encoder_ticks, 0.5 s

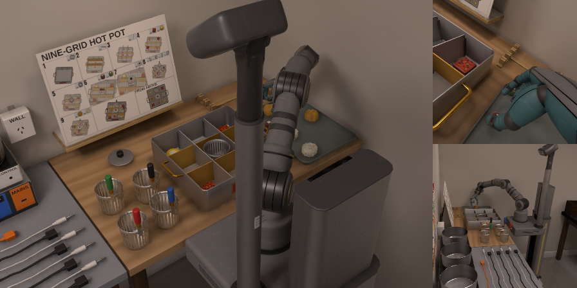R joints 54 49 4 61 34 72 -61, 453 -324 106, -17 35 -92, 98 10 -14, 26, tips 13 12 104, 13 66 105, 5 37 63. Torso joints 519. Base. Camera -649 624 1109, 65 -44 -62, -58 -81 -3
2662,2606,2088,2746,2436,2865,1357,26,13,12,104,13,66,105,5,37,63,519,0,0,2048

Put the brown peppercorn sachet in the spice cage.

2663,2685,2081,2669,2437,2866,1379,27,13,13,104,13,67,105,5,37,62,519,0,0,2048
